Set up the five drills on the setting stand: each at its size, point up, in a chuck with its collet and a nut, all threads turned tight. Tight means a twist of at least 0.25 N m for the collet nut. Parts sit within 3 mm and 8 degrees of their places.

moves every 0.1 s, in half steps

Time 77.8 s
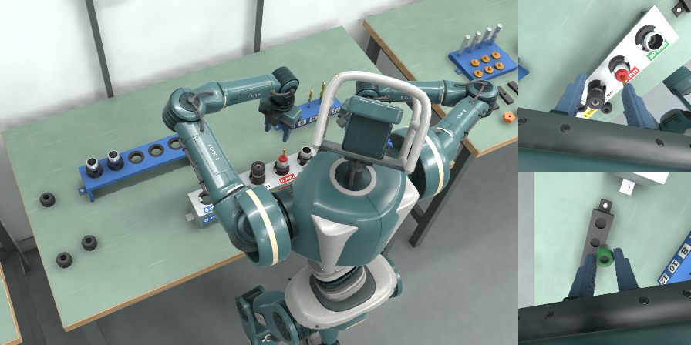C555 R583840525500600500417500556025e660781515 L523822511499600501583501445050e466751469

R409466466 L395508493500474500500
R409466466 L395512493498474500500
R407466467 L393514493498474500500e442504446
R407468467500500500500 L393514493500474502500
R415480469 L395512493500474502500
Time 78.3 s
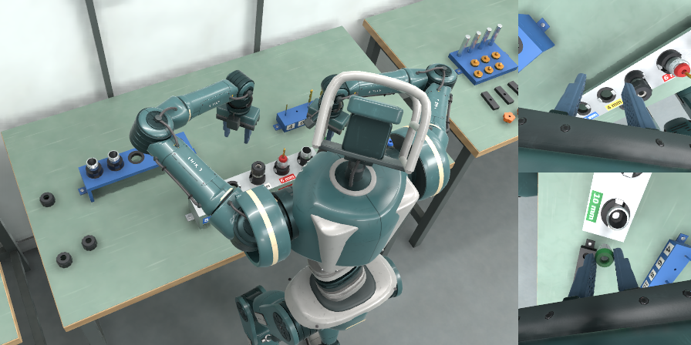C555 R559831515500600500417500556025e635783530 L494825509500600500594500467050e449752455

R430494474 L395512493500474500500
R455502482500500500500 L395512493500474500500
R481502492 L395512493500474502500
L395512493500474502500
L395512493500474500500e475510456
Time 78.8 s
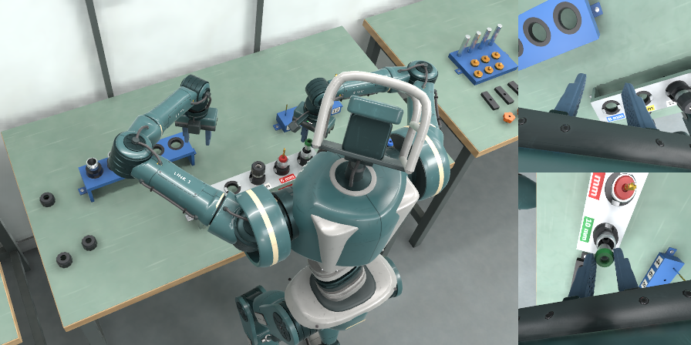C555 R551831512500600500417500556025e623783533 L466828507500600500600500490050e439756441

R500500500 L395512493500474500500e480508461
L395512493502474502500
L393514493500474502500
L393514493500474500500
L395514493500474500500
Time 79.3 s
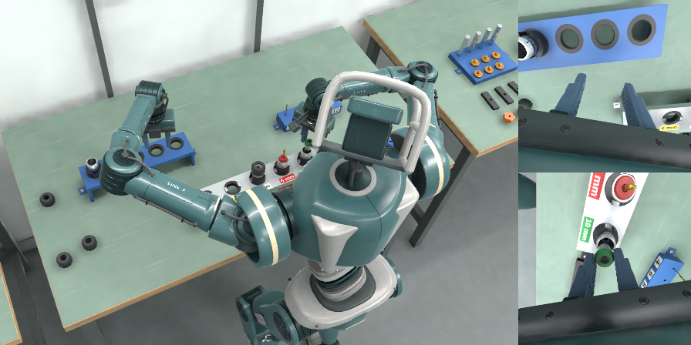C555 R551831512500600500417500556025e623783533 L437832505500600500599500515050e434760433

L395512493502474502500
L395512493500474502500
L395512495500474500500
L407516494500474500500
L429522495502474502500e503512515
